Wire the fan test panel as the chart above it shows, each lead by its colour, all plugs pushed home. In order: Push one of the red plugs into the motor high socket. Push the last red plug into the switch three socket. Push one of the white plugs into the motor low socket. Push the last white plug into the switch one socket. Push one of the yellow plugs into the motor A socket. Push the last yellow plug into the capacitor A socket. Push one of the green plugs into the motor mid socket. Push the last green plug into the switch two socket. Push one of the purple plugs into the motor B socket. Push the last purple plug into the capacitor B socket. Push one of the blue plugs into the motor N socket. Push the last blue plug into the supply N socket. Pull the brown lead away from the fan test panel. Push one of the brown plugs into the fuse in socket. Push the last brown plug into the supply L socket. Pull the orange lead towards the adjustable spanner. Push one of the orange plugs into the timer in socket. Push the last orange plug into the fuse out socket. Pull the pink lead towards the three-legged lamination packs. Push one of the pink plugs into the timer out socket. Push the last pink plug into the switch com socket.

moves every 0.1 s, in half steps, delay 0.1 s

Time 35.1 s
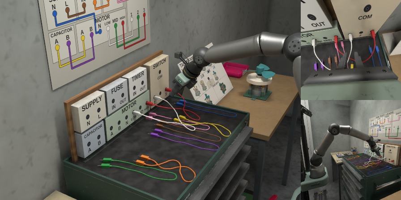C525 R523664609453581535560500580022e620592537

R555494456497506499500
R540494467499506498500
R528496474
R514498487
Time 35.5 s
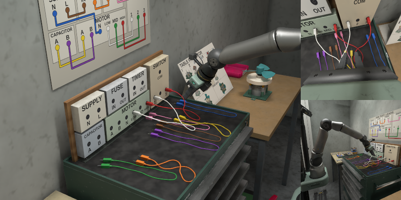C525 R535662598456582537564500577022e628583524

R507498497
hold
hold
R492508493500502500500
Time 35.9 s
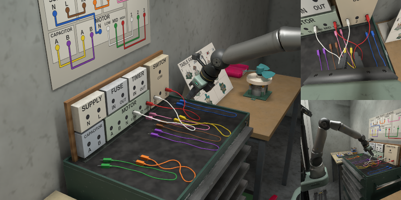C525 R537661597456582537565500576022e629582522

R485514482500504500500
R481520473500504500500
R482522469500504500500
R484520474
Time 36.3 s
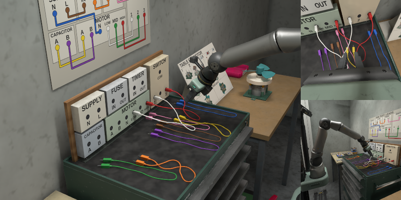C525 R534664593457582538566500575022e626582520

R487514482500502500500
R493508490
R496504495
hold
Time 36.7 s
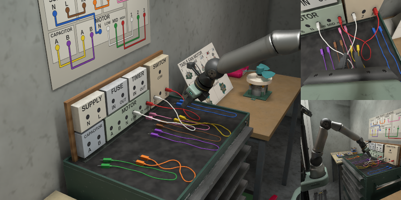C525 R532668589458582539567500574022e623581518

hold
hold
R505520506
R509544516
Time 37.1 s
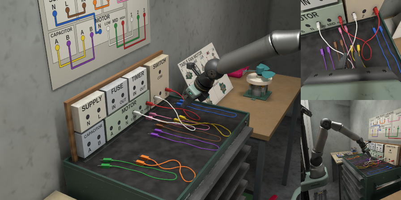C525 R531668589458582539567500574022e623581519

R505562520500498500500
R499568518
R490560511
R482544504
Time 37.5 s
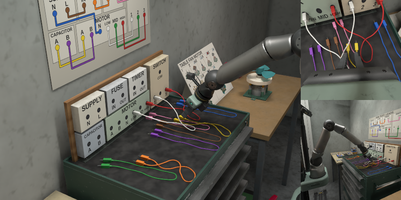C525 R532682593457582538567500574022e620585525

R476526504
R474514510
R473508514
R477506517
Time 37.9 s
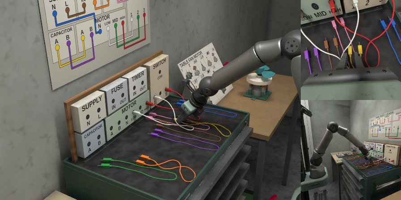C525 R527688594457582538567500574022e613588529

R486504513
R494500505
hold
R498500501500500500478
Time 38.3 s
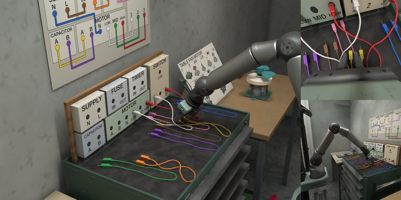C525 R524688597457582538567500574022e611590531

hold
R500500500
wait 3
R512498488
R525496478
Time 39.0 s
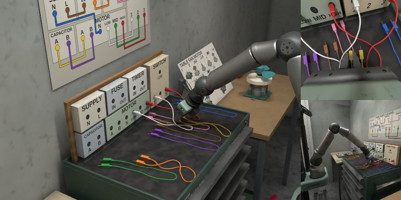C525 R524688597457582538567500574012e611590531

R532488473
R532476473
R527446477
R516424477e550476469
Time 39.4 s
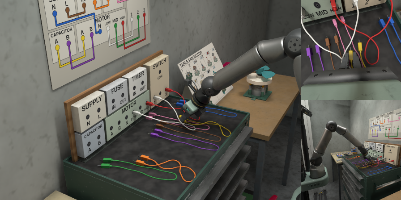C525 R530685591457582539567500574012e616585525

R488426468500498500500e529482472
R458440460500494500500e499488474
R432462452500492500500e476498487
R418480449500494500500
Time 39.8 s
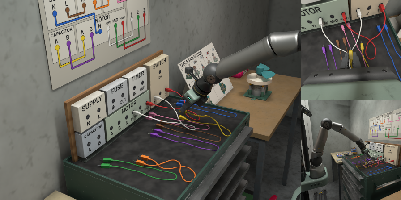C525 R528670584457582538565500576012e621581518

R413490449500494500500
R413492447501494502500
R415494448501494502500
R413496449500494500500
